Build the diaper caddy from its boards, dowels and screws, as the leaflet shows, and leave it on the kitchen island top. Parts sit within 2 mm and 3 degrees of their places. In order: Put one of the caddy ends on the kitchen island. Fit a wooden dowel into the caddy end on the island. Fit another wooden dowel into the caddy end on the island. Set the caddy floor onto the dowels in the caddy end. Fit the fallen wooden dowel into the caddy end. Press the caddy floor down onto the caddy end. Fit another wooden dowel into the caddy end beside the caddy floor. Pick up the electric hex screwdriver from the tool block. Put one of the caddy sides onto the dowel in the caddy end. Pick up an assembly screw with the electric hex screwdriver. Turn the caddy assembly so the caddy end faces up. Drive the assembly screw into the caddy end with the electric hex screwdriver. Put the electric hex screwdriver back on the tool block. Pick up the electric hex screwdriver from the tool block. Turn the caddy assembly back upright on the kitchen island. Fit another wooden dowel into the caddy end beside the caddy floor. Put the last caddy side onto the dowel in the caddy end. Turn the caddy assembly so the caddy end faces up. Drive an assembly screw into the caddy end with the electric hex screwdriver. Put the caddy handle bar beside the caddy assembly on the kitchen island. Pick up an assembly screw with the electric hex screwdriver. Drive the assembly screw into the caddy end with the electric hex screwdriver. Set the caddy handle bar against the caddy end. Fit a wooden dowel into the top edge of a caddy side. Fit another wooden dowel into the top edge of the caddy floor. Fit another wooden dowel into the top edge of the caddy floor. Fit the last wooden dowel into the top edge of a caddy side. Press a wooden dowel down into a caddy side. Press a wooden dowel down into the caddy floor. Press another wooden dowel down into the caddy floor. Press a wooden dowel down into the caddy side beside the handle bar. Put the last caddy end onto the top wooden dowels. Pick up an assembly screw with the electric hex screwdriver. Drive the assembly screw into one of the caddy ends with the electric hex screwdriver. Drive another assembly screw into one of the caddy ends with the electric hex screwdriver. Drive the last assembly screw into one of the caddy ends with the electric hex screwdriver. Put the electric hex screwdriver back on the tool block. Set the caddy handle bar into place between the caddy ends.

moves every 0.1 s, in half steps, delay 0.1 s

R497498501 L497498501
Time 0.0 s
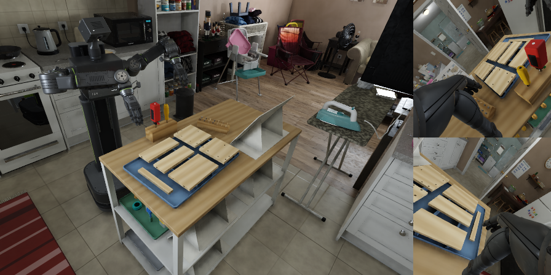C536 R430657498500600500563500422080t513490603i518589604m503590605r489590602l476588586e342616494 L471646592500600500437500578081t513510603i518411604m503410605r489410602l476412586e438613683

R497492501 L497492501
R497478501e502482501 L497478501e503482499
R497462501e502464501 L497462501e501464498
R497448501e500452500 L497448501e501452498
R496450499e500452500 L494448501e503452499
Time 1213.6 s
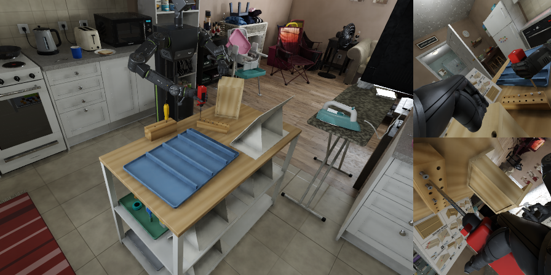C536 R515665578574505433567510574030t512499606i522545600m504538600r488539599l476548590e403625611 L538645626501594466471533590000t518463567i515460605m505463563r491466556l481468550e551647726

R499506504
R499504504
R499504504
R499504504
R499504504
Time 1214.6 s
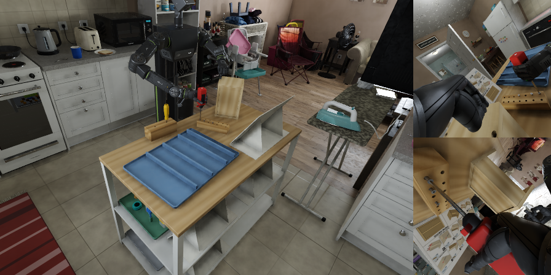C536 R515667579574505433567510574030t512499606i522545600m504538600r488539599l476548590e404626611 L538645626501594466471533590000t518463567i515460605m505463563r491466556l481468550e551647726

hold
hold
R501496503
R501488503
R501474503
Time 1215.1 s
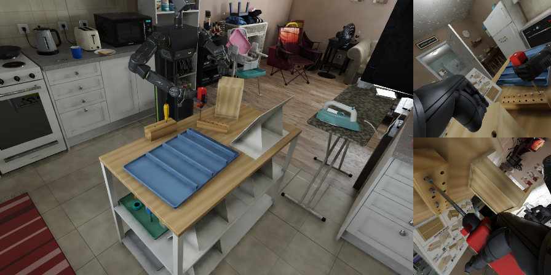C536 R515667579574505433566511574030t512499606i522545600m504538600r488539599l476548590e404626611 L538645626501594466471533590000t518463567i515460605m505463563r491466556l481468550e551647726

R499456504
R498440506
R498432506
R499432504
R499440502
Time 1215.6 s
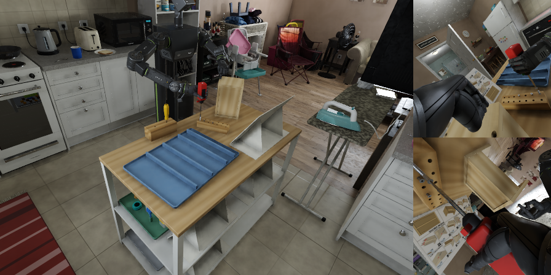C536 R515656579574505433567511574030t512499606i522545600m504538600r488539599l476548590e401622611 L538645626501594466471533590000t518463567i515460605m505463563r491466556l481468550e551647726

R501454503
R501468503
R499482504
hold
hold
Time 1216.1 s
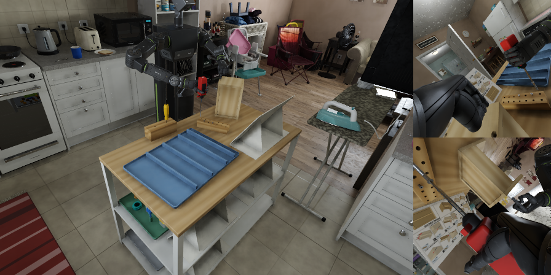C536 R515650578574505433567510574030t512499606i522545600m504538600r488539599l476548590e400619611 L538645626501594466471533590000t518463567i515460605m505463563r491466556l481468550e551647726

hold
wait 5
L499484509e513482502
L499474512e524468504
L501474513e521470505
Le512482501
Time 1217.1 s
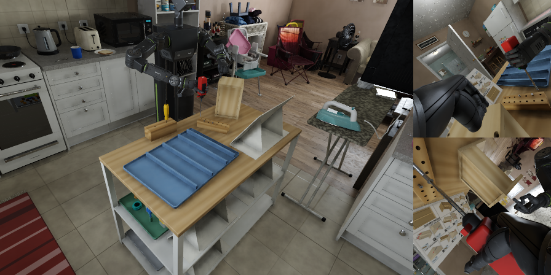C536 R515650578574505433567510574030t512499606i522545600m504538600r488539599l476548590e400619611 L538642627501594466471533590000t518463567i515460605m505463563r491466556l481468550e554644726

hold
hold
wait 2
Lt500500507i499493502m500500503
Lt498507525i499477504m499496519r500501511l501501505
Lt496527536i501466503m499476537r499492532l500499523
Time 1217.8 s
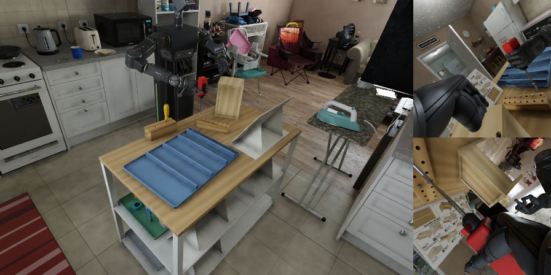C536 R515650578574505433567510574030t512499606i522545600m504538600r488539599l476548590e400619611 L538642627501594466471533590000t517463571i514457606m505464565r491466556l481468550e555643726

Lt496543529i501462498m499456537r498462545l498479539
Lt497540514i501474497m502456524r498448535l494454534
Lt499526501i502482496m499470507l494450516
Lt499511498m499483500r500474501l498462498
Lm499491500r500488499
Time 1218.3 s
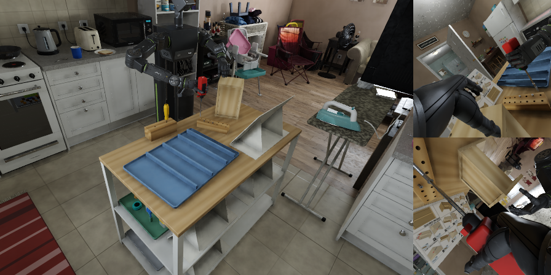C536 R515650578574505433567510574030t512499606i522545600m504538600r488539599l476548590e400619611 L538642627501594466471533590080t513508604i516414605m505417605r489419603l476424591e555643726

Lt500502499l501492496
Li501500500
L498498503498502499500t500494501i501503501m500503500r500502500l500502501
L492496504492506490500t500488501i500508501m500509500r500509500l500507503
L482492509484514477500i500513501m500512500r500511500l500510505
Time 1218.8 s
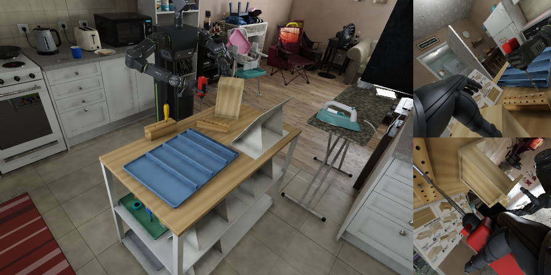C536 R515650578574505433567510574030t512499606i522545600m504538600r488539599l476548590e400619611 L538641627502594465472535590079t513505604i518414605m504413605r489413603l477417588e555643727

L465468527476522461500i500512500m500512500r500511500l500505502
L448448547472530449500t500495500i500504500m500505500r500504500l500503501
L446462567478532436500i500503500m500505500r500504500
L454502577488528429500t500489500i500504500m500501500r500503500
L467556579501520425500t500499500i500502500m500502500r500501500
